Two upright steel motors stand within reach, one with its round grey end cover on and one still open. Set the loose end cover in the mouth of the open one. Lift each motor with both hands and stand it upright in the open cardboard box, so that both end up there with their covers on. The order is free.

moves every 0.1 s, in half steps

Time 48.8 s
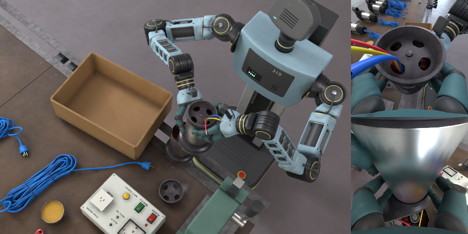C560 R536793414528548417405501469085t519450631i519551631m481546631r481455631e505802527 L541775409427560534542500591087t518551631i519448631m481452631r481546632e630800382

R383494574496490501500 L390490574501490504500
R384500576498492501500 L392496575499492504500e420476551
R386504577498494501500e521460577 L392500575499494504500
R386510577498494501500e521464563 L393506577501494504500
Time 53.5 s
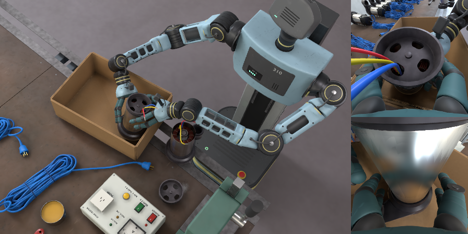C560 R482848452529549418410484458112t518435631i519565631m481565631r481436631e528829542 L490831447415548523530509595112t518564631i519434631m481435631r481564631e608810407

Ri500499500
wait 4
R504496499498500501500 L506496500501500502500
hold
hold
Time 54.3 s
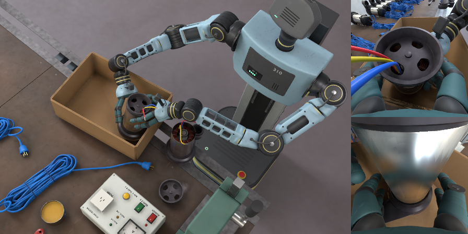C560 R482848452529548418410484459112t518436631i519564631m481564631r481436631e528829542 L490831447415548523530509595112t518564631i519436631m481436631r481564631e608810407

L504498499501500502500
hold
hold
hold
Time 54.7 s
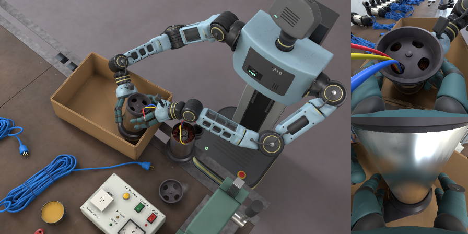C560 R482848451529548418410484459112t518436631i519564631m481564631r481436631e528829542 L490831447415547523530509595112t518564631i519436631m481436631r481564631e609811406

R503492501 L514482498
R503484501 L527464493
R504476501500504500500 L539446489
R508472498497508499500 L543436490
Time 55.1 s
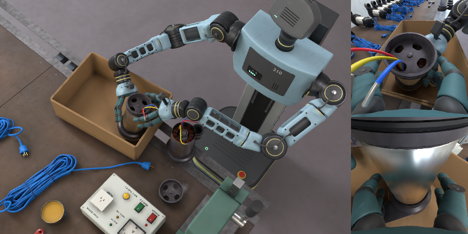C560 R482845451528548417410484460112t518436631i519564631m481564631r481436631e528829542 L494825446415547523530509595112t518564631i519436631m481436631r481564631e611810403

R509472495497516499500 L545430490
R513474494497522499500 L543428490
R514478491498524501500 L543426490
R513480489498522501500 L543426490
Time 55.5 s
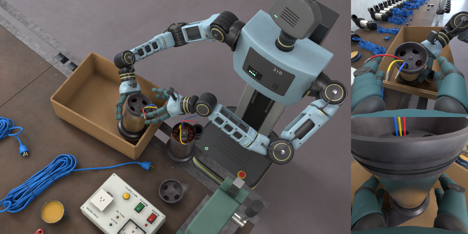C560 R483842450520547414406484469112t518436631i519564631m481564631r481436631e531830546 L501814444415547523530509595112t518564631i519436631m481436631r481564631e614807397

R513482489498520501500 L541428491
R511484490497518499500 L537434490
R510486492497514499500 L531446492
R509488495498512501500 L525458494
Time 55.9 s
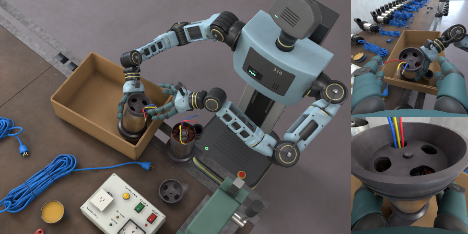C560 R485839448510546412403484481112t518436631i519564631m481564631r481436631e534831548 L507802442415547523530509595112t518564631i519436631m481436631r481564631e616802393

L516474499
R504494499498504501500 L508486499
hold
hold
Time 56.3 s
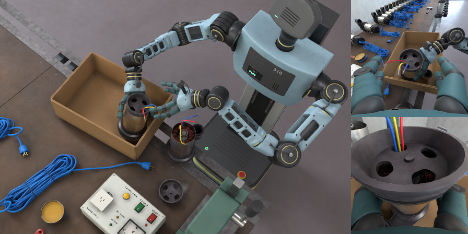C560 R485838448507546411403484483112t518436631i519564631m481564631r481436631e535831548 L508800442415547523530509595112t518564631i519436631m481436631r481564631e616801392

hold
Rt500507500i500494500m500494500r500506500
Rt500513500i500488500m500488500r500512500
Rt500512500i500488500m500488500
Rt500512500i500489500m500489500r500511500
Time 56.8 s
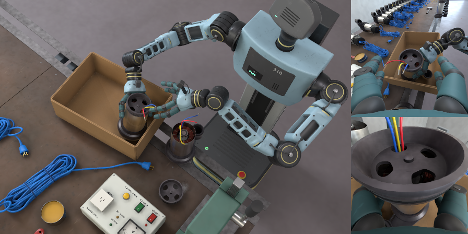C560 R485838448507546411403484483092t518447631i519554631m481554631r481445632e535831548 L508800442415547523530509595112t518564631i519436631m481436631r481564631e616801392

Rt500499500i500489500m500489500r500511500
R503498501t500501500i500499500m500499500r500499500
Rt500512501i500485501m500485501r500514501
Rt500524500i500470499m500470499r500531499
Rt500531498i500458495m500457495r500543495
Rt500529498i500457495
Rm500457494
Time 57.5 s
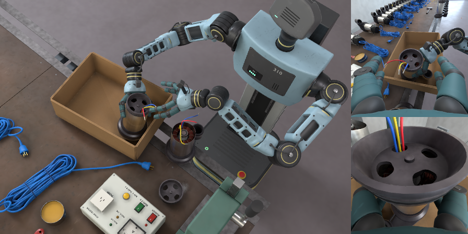C560 R485839448507546411403484484084t519451631i519551631m481551631r481450632e535831548 L508800442415547523530509595112t518564631i519436631m481436631r481564631e616801392

Rt500527498
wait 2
R493496504 L513500489500506500500
R484494509 L524502477499512498500
R470494518500504500500 L538504462501518496500
R456494525501508502500 L547506451500522494500
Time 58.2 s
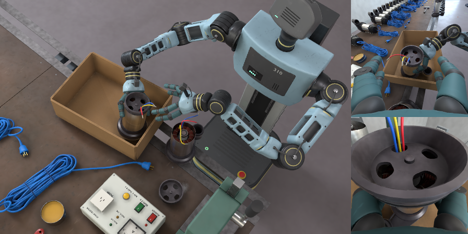C560 R483838449508546411402486484084t519450630i519550631m481550631r481449631e534831548 L512800439416548527535509593112t518564631i519436631m481436631r481564631e620801389

R441494532499514504500 L557508442500526494500e557506462
R430494538501516508500i500460495m500462495 L561508436499530492500e560510466
R423496542501518510500 L564508433499532492500
R423496542502520512500 L567508434501532491500
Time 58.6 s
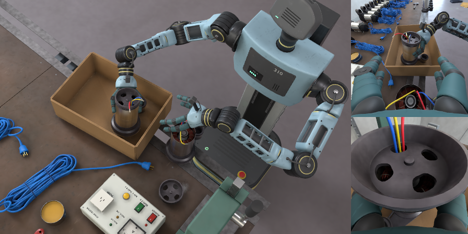C560 R474838454502545411401489492084t519449630i519549632m481548632r481447631e533830548 L522802429424551540550507586112t518564631i519436631m481436631r481564631e630802383

R423496542502520512500t499530499i500461495m500463495r500545495 L566508432501534491500
R425496541502520512500 L568510431501534491500
R425496541502520512500 L568512431499534492500
R425496539503520510500 L566514432499534492500
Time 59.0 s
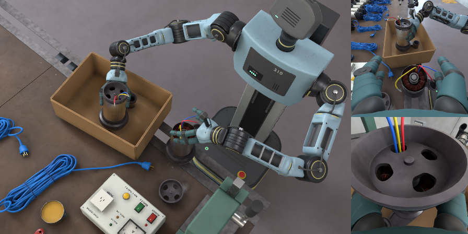C560 R461838461492545411401488503084t519449630i519549632m481548632r481447631e531828548 L533804417435554554566504575112t518564631i519436631m481436631r481564631e638803379

R426496539503520510500 L560524438499536492500
R426496539503520510500 L552536447501534491500
R430496538503520510500e486494490 L536554467502524493500
R433496534502518508500 L520566485
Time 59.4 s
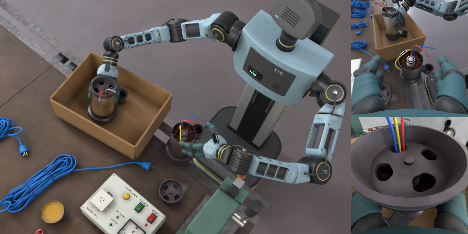C560 R450838467482546413402487514084t519449630i519549632m481548632r481447631e528826547 L542809408449556565579501561112t518564631i519436631m481436631r481564631e642805379

R440496530502516508500 L504568501
R449496525502514508500 L497564509
R457496523502514508500 L494554513
R466498518 L494546513
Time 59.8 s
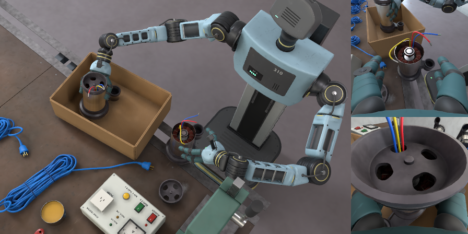C560 R442838471476546415403487520084t519449630i519549632m481548632r481447631e525825546 L542819408450557566580500560112t518564631i519436631m481436631r481564631e643809380

R478500509501508508500 L494536508
R492502502 L496528508
hold
R499502498 L499508503
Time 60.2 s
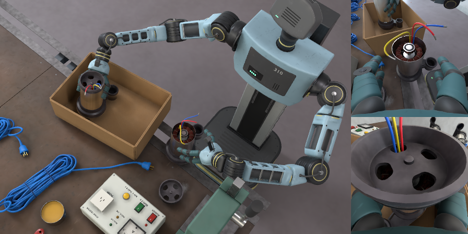C560 R439838473472546416404486524084t519449630i519549632m481548632r481447631e525825546 L542825410451557566580500560112t518564631i519436631m481436631r481564631e643812381

hold
hold
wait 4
Ri501461495m501463495r501545495 L498500501
Ri501461495m501463495r501545495
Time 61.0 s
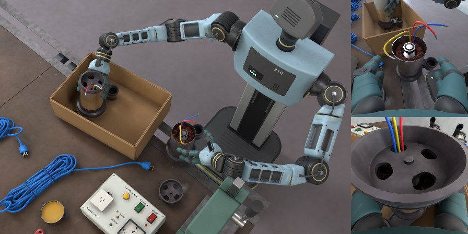C560 R439838472472546416404486524084t519449630i519549632m481548632r481448631e526825546 L541826410451557566580500560112t518564631i519436631m481436631r481564631e643812381

Ri501461495m501463495r501545495
Ri501461495m501463495r501545495
Ri501461495m501463495r501545495
Ri501461495m501463495r501545495
R500500500500500500500i501461495m501463495r501545495
Ri501461495m501463495r501544495
Rt499530499i501461495m502462495r501544495
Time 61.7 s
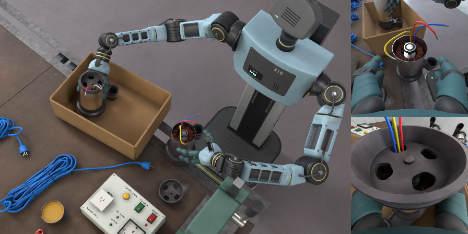C560 R439838472472546416404486524084t519449630i519549632m481549632r481448632e525825546 L541826410451557566580500560112t518564631i519436631m481436631r481564631e642812381

Ri502461495m502462495r502544495
R502498499500500500500i502461495m502462495r502544495
Ri502461495m502462495r502544495
Ri502461495m502462495r502544495
Ri502461495m502462495r502544495
Ri502461495m502462495r502544495
Ri502461495m502462495r502544495
Ri502461495m502462495r502544495
Ri502461495m502462495r502544495
Ri502461495m502462495r502544495
Rt500517501i501478500m501478500r501525500
Rt500502500i500498500m500498500r500502500
Rt500498500i500502500m500502500r500498500
Rt500496500i500503500m500503500r500496500
R503498501t500491500i500508500m500509500r500491500
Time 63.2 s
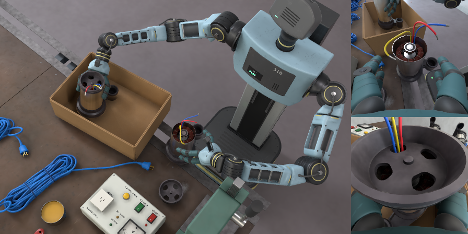C560 R439838472472546416404487524091t519445630i519552631m481551632r481445631e525825546 L541826410451557566580500560112t518564631i519436631m481436631r481564631e642812381

Rt500490501i500514500m500513500r500487500
Rt500490501i500510500m500510500r500491500
Rt500496501r500498500
hold
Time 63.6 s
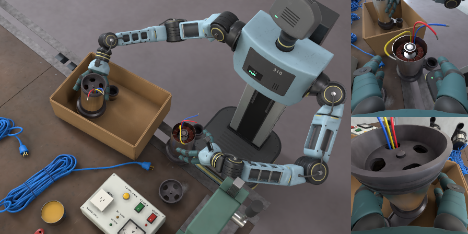C560 R439838472472546416404487524112t519433631i519564631m481563632r481434631e526825546 L541826410451557566580500560112t518564631i519436631m481436631r481564631e643812381

Rt500503501
hold
Rt500503501
hold
Rt500503501
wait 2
R509484520502500506500t500503501 L503500501
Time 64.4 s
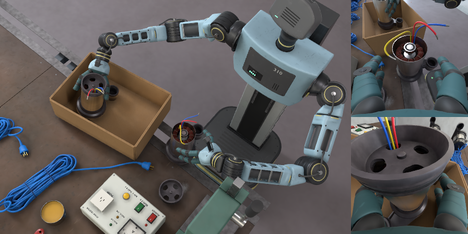C560 R439838473472546416404486524112t519435631i519564631m481564632r481436632e526825546 L541826410451557566580500560112t518564631i519436631m481436631r481564631e642812381

R515470546
R526450574t500503500
R540436590t500501500
R565430588501494496500t500499500 L503498501
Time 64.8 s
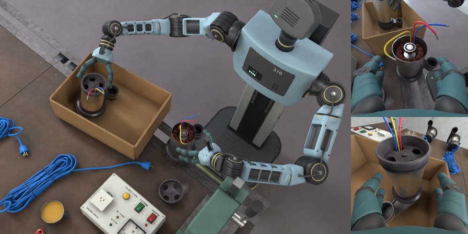C560 R443832483471546416404484525110t519438632i519564631m481564632r481436632e530824552 L541826410451557566580500560112t518564631i519436631m481436631r481564631e642812381

R586434575500490487500t500498500 L503500501
R607442545502482480500
R623452517502478474500 L503500501501498502500
R629462483501474479500
